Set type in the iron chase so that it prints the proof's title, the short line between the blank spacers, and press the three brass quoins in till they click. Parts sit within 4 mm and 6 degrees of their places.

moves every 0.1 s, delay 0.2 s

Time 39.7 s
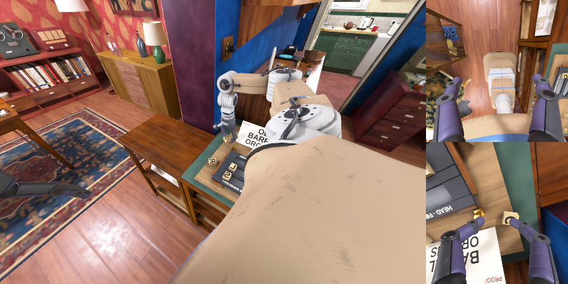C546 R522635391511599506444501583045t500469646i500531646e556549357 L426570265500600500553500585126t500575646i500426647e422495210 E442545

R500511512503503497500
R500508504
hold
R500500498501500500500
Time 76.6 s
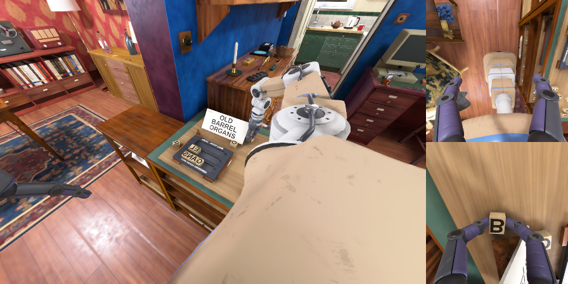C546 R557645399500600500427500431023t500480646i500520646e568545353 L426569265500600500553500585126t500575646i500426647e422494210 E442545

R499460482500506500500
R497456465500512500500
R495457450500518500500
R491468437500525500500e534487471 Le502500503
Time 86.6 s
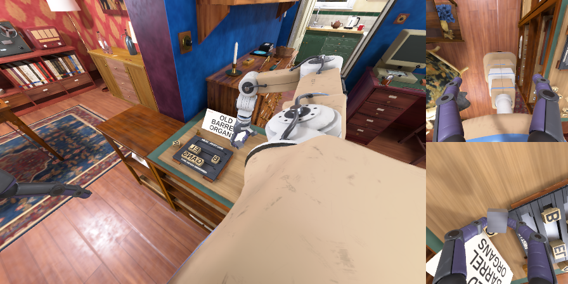C546 R531633377500600500414500448031t500476646i500524646e575539349 L426569265500600500553500585126t500575646i500426647e422494210 E442545

R430499517500481500500e429508517
R434498517501482501500e430499511
R444498514501484500500e436493503
R456501511501487500500e443493499
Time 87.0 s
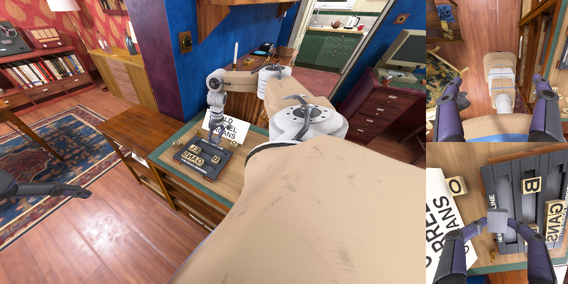C546 R498633386500600499434499425031t500476646i500524646e541547360 L426570265500600500553500585126t500575646i500426647e422494209 E442545

R467505509502491500500e454496496
R480509506502494501500e470501496
R491509502
R497507500
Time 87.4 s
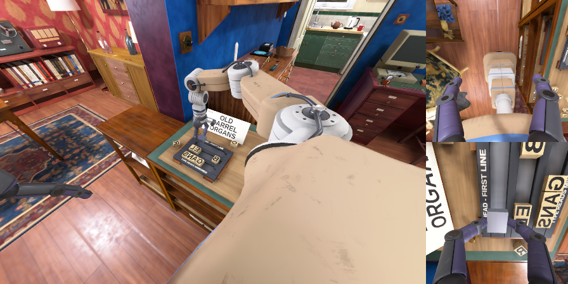C546 R484636390500600500446500416031t500476646i500524646e523545359 L427570265500600500553500585126t500575646i500426647e423494210 E442545

R500502498500500500500
hold
hold
hold
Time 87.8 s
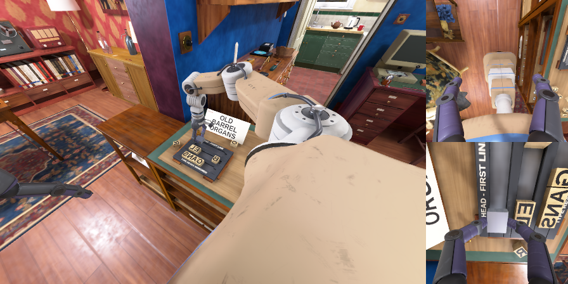C546 R483638391500600500447500415031t500476646i500524646e521546359 L427570265500600500553500585126t500575646i500426647e422494210 E442545

hold
hold
R502499498
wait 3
R500503497
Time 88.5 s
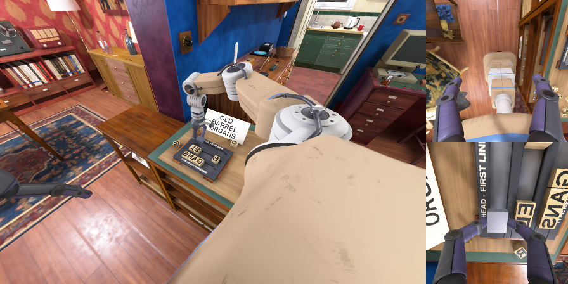C546 R483638391500600500447500415031t500476646i500524646e522547359 L427570265500600500553500585126t500575646i500426647e422494210 E442545

R500509497
R501510497
R501508498
R499505499
R499503499
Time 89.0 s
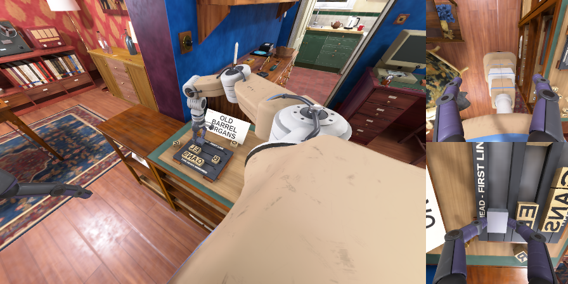C546 R483642390500600500447500415031t500476646i500524646e521549359 L426570265500600500553500585126t500575646i500426647e422494210 E442545

hold
hold
hold
R501500498t500510497i500485495
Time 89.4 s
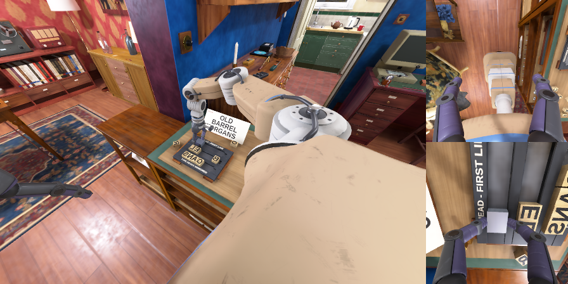C546 R482644391500600500447500415031t500476646i500523646e519550358 L427570265500600500553500585126t500575646i500426647e422494210 E442545

Rt500503499i500495499
Rt500499500i500501500
Rt500497500i500503500
R500499498t500496500i500504500
R500497498
R501492498
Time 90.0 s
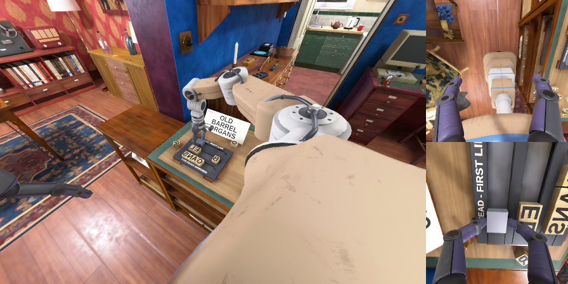C546 R482644391500600500447500415034t500474646i500525646e519550358 L426570265500600500553500585126t500575646i500426647e422494210 E442545

R502486497500501500500t500497500i500506501
R508478495501505500500
R516473492501510501500i500503500
R528477488501518501500i500501500e539485506
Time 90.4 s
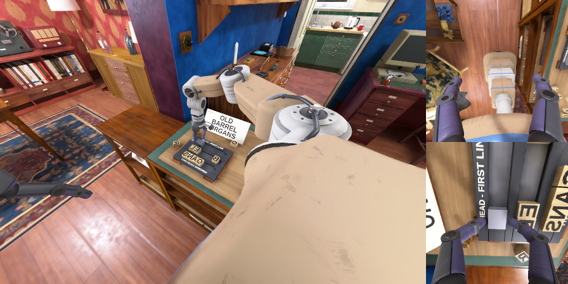C546 R483639390500600501444500417044t500470646i500530647e523547359 L427570265500600500553500585126t500575646i500426647e423494210 E442545

R539486483500526501500
R550494478501534501500
R559497475501541501500
R566498473502545502500
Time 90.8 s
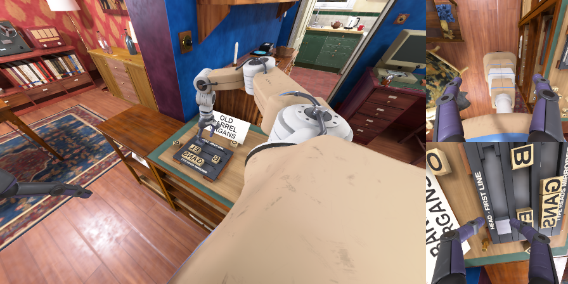C546 R495633386499600502424500435045t500469646i500531646e537543361 L427569265500600500553500585126t500575646i500426647e423494210 E442545

R568499472502547501500
R570499471502548500500
R569498471502549500500
R569498471502549500500
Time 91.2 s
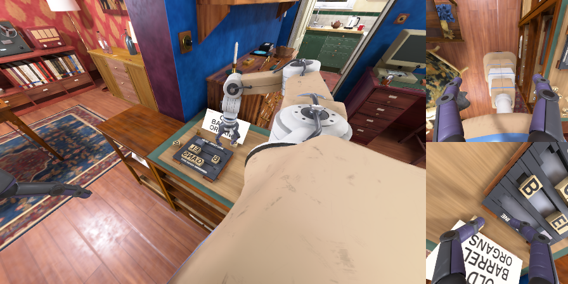C546 R522633375500600507400500494045t500469646i500531646e565543355 L426569265500600500553500585126t500575646i500426647e422494210 E442545

R570499471502549499500
R569499472502548498500e539484461
R568499472502548498500
R568499473501547497500
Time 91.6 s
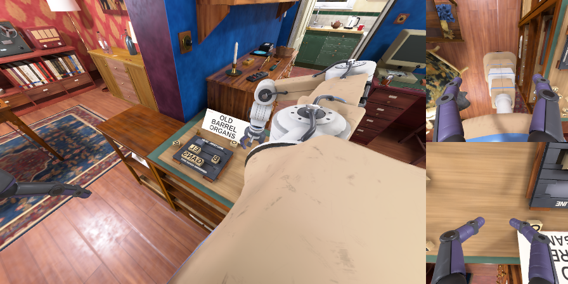C546 R551633364506599508420500560045t500469646i500531646e587540340 L426569265500600500553500585126t500575646i500426647e422494210 E442545

R569499473500547497500
R568498473500548497500e521493459
R569498472500548497500e518497459
R567499473500546497500
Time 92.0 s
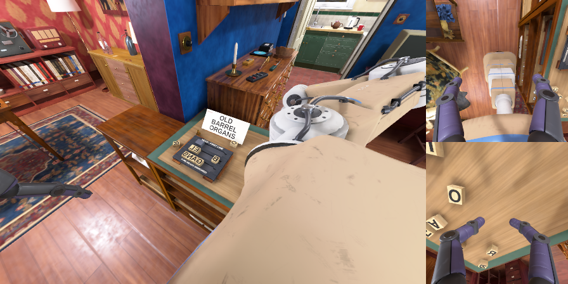C546 R580633353514599503477501597045t500469646i500531646e600533322 L426570265500600500553500585126t500575646i500426647e422495210 E442545

R567499474499546497500
R558500477499540497500
R550501481499534497500
R537508485499525498500
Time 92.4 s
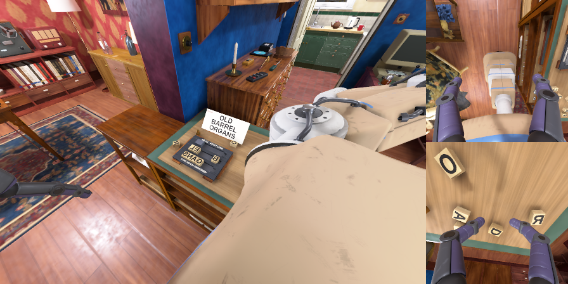C546 R607633342516598491543501590045t500469646i500531646e605532307 L426570265500600500553500585126t500575646i500426647e422495210 E442545

R526514489499518499500
R515515493500510499500
R507511497500505499500
R502505498
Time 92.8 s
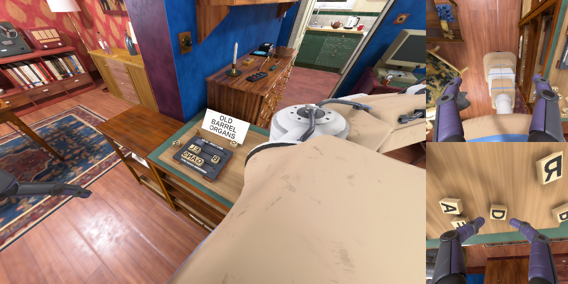C546 R621637336514598485571501571045t500469646i500531646e606535305 L426570265500600500553500585126t500575646i500426647e421495210 E442545

R500501499
hold
hold
hold
hold
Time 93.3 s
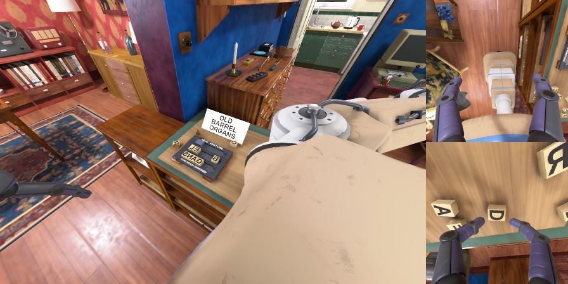C546 R622640336514598484572501569045t500469646i500531646e606537305 L426570265500600500553500585126t500575646i500426647e421495210 E442545

R499499499
hold
R499499499
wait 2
R500498499
R500501499t500502500i500497500
R500508498t500506499i500490498
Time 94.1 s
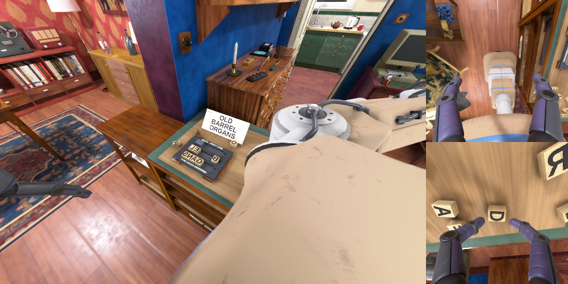C546 R622640336514598484572501569045t500469646i500531646e606538305 L426570265500600500553500585126t500575646i500426647e421495210 E442545

R500512498t500502500i500496499
R500511498t500499501i500502501
R500507499t500503501i500498501
R500503499
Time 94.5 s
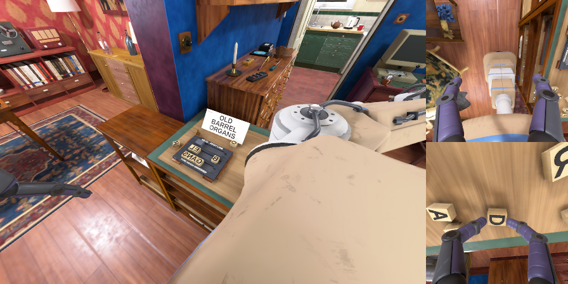C546 R622644336514598484572501569036t500473645i500525645e606540306 L426570265500600500553500585126t500575646i500426647e421495210 E442545

Rt500505500i500495500
R501499498t500501500i500499500
Rt500506498i500491497
Rt500511496i500484495
Rt500514495i500480493
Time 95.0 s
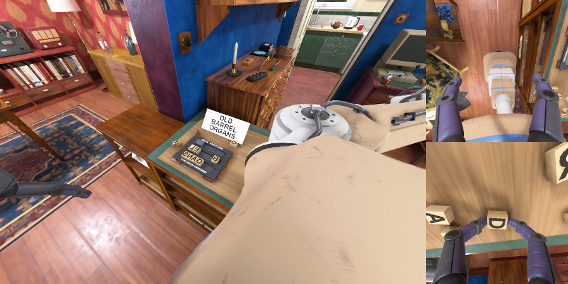C546 R622646336514598484572501569034t500475646i500525647e606541307 L426570265500600500553500585126t500575646i500426647e422495210 E442545

Rt500513496
R500498499
R500493499
R499485499
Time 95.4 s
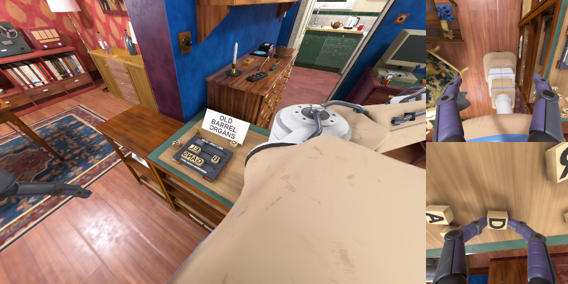C546 R622646336514598484572501569031t500476646i500524646e606541307 L426570265500600500553500585126t500575646i500426647e421495210 E442545

R495475500500497500500
R490469502500493500500
R480472506500485500500e499483498
R470481509500478500500
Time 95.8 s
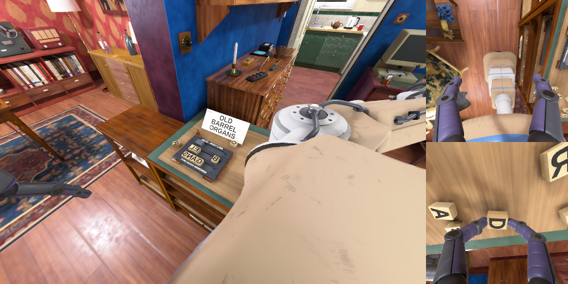C546 R621640336515598485571501570031t500476646i500524646e606538305 L426570265500600500553500585126t500575646i500426647e421495210 E442545

R458490514500469500500
R447495518500462500500
R440498521500457500500
R435499522500453501500e488503534
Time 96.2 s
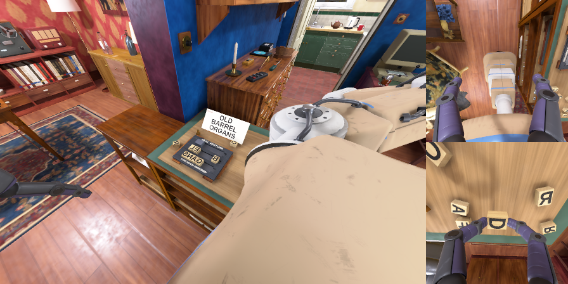C546 R609632341519598490546500589031t500476646i500524646e605531306 L426569265500600500553500585126t500575646i500426647e422495211 E442545

R433499522500451501500e485508537
R432498523500450501500e481510540
R433498523500450500500e473506545
R434498523500451500500e471505543
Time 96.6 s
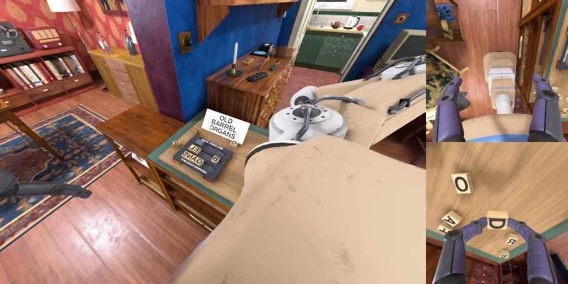C546 R584632350521598503483501599031t500476646i500524646e601532319 L426570265500600500553500585126t500575646i500426647e422495210 E442545

R433499523500450501500
R433498523501451501500
R433499523501450500500
R434498523500451500500
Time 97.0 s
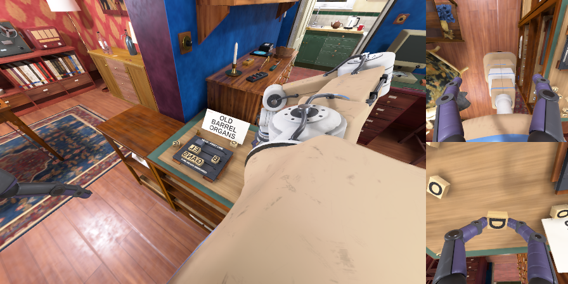C546 R553633362512598517417501556031t500476646i500524646e586537341 L426570265500600500553500585126t500575646i500426647e422495210 E442545

R434498524500451500500
R434497524501450501500
R435497524501450501500
R438498523501453500500
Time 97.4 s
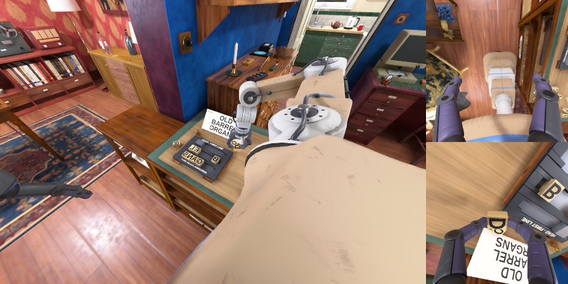C546 R528633371501598520400501498031t500476646i500524646e575541349 L426570265500600500553500585126t500575646i500426647e422495210 E442545

R444498520501458500500
R454499516501465500500
R465503512501473501500
R475509509501480501500
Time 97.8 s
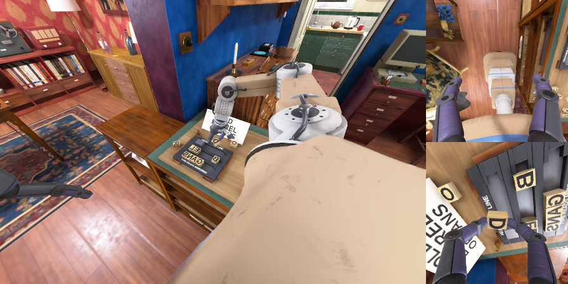C546 R502633381487598516423500436031t500476646i500524646e560546357 L426570265500600500553500585126t500575646i500426647e422495210 E442545

R486511505501488500500
R494508501500494500500
R499504499
hold
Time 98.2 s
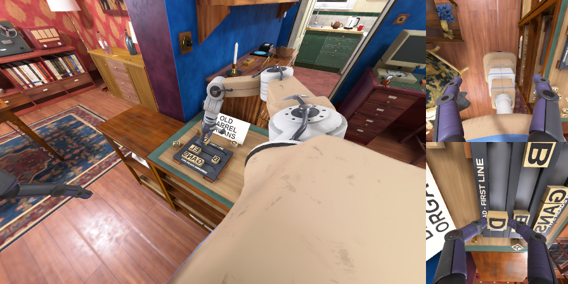C546 R491636385483598511446500416031t500476646i500524646e550549359 L426570265500600500553500585126t500575646i500426647e422495210 E442545

hold
hold
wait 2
R501497498
hold
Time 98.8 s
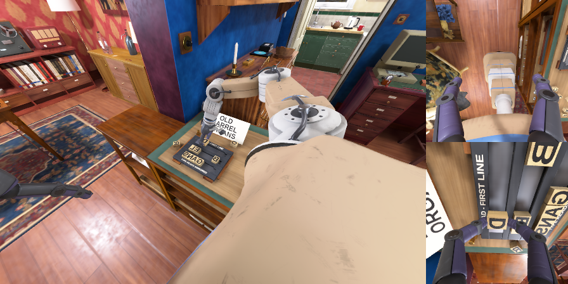C546 R490638386482598511447500415031t500476646i500524646e549549359 L426570265500600500553500585126t500575646i500426647e422495210 E442545

hold
hold
R500504499
R500509499
R500511499
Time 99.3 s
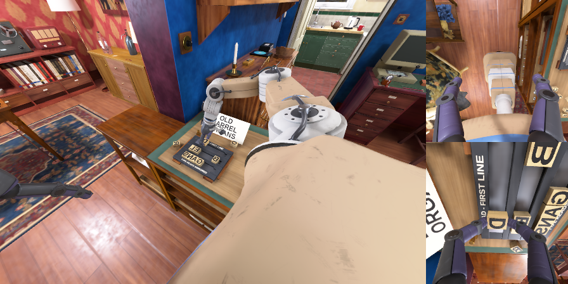C546 R490638385482598511447500415031t500476646i500524646e550549359 L426570265500600500553500585126t500575646i500426647e422495210 E442545

R500510498
R500508499
R499504500
R499501499
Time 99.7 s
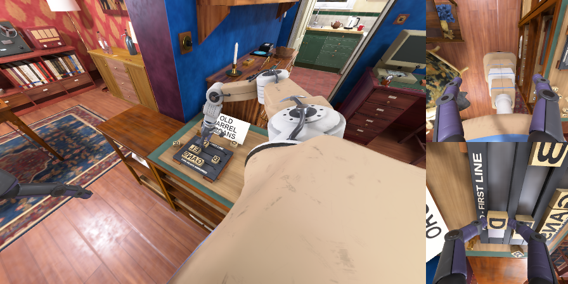C546 R490642386482598511447500415031t500476646i500524646e548551359 L426570265500600500553500585126t500575646i500426647e422495210 E442545

hold
hold
R499500499t500506498i500490497
Rt500501500i500500501
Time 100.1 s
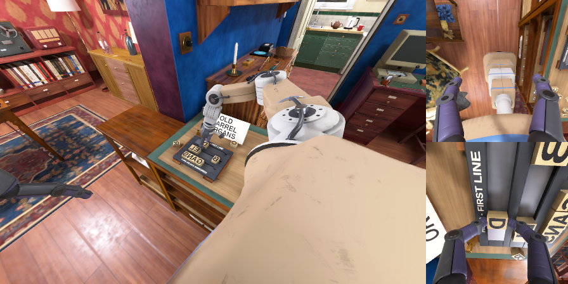C546 R490644386482598511447500415031t500476646i500524646e547552359 L426570265500600500553500585126t500575646i500426647e422495210 E442545

Rt500498500i500502500
Rt500496500i500504500
hold
R500497499
R500493499i500504501
R499487499501501500500t500497500i500506501
